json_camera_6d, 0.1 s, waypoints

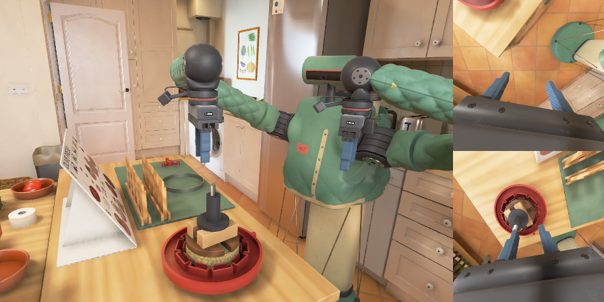R -58 8 671, -3 96 28, -32 -27 91, 40. L 307 26 704, -2 96 28, 53 -23 82, 76. Base. Camera 476, 2 -96 -28
{"right": {"position": [-0.058, 0.008, 0.671], "rotation": [-0.948, 0.065, -0.312, -0.317, -0.272, 0.908], "gripper": 0.040}, "left": {"position": [0.307, 0.026, 0.704], "rotation": [-0.849, -0.165, 0.503, 0.529, -0.227, 0.818], "gripper": 0.076}, "base": [0.000, 0.000, 0.000]}

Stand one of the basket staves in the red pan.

{"right": {"position": [-0.076, 0.011, 0.698], "rotation": [-0.992, 0.012, -0.128, -0.126, -0.283, 0.951], "gripper": 0.040}, "left": {"position": [0.306, 0.026, 0.703], "rotation": [-0.849, -0.168, 0.502, 0.529, -0.230, 0.817], "gripper": 0.076}, "base": [0.000, 0.001, 0.000]}
